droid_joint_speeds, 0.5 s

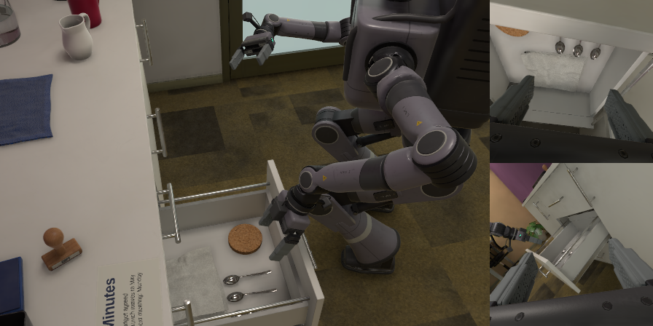R joints 15 26 -20 99 -74 59 -45, 445 -76 312, 19 98 -8, 87 -21 -44, 94. L joints 51 113 -95 132 35 -38 76, 263 501 221, 41 21 -89, -42 91 2, 94. Torso joints 95. Camera 185 1160 1181, 15 -67 -73, -98 -21 0

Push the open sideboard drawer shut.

[0.00, 0.00, 0.00, 0.00, 0.00, 0.00, 0.00, 0.00, 0.19, 0.73, -0.77, 0.26, -0.73, 0.50, 0.08, 0.00, 0.000]
